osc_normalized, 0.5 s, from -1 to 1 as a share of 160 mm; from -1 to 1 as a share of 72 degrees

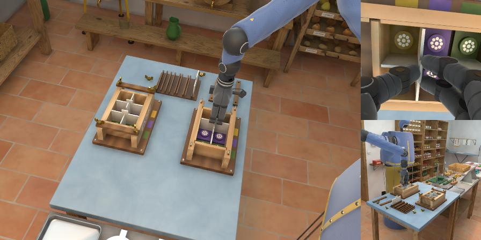R 617 -319 95, -1 5 -100, -29 96 5, 0, tips 0 -12 176, 15 10 178, -15 9 178. Base. Camera 414 602 1108, 24 -62 -75, -89 -45 9

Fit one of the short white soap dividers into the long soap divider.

[-0.003, 0.001, -0.014, 0.000, 0.000, 0.000, 1.00, 0.000, -0.091, 0.034, 0.000, 0.076, 0.029, 0.000, 0.080, 0.030, 0.000, 0.000, 0.000]
